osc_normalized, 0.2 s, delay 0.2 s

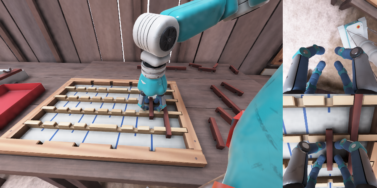R 306 -263 33, 7 -11 -99, -100 3 -7, 29, tips 0 -21 123, 22 0 123, 0 22 123, -22 0 123. L 389 303 227, -1 0 -100, 41 -91 0, 31, tips 0 22 123, 22 0 123, 0 -22 123, -22 0 123. Base. Head -43 38. Camera 139 -59 278, 58 -54 -61, -68 -73 0

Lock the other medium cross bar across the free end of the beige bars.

[-0.003, -0.010, 0.096, 0.000, 0.000, 0.000, 0.50, 0.000, 0.000, 0.000, 0.011, 0.000, 0.004, 0.000, 0.006, 0.001, -0.008, 0.000, 0.000, 0.000, 0.000, 0.000, 0.000, 0.000, 0.000, 0.50, 0.000, 0.000, 0.000, 0.000, 0.000, 0.000, 0.000, 0.000, 0.000, 0.000, 0.000, 0.000, 0.000, 0.000, 0.000, 0.000, 0.000]
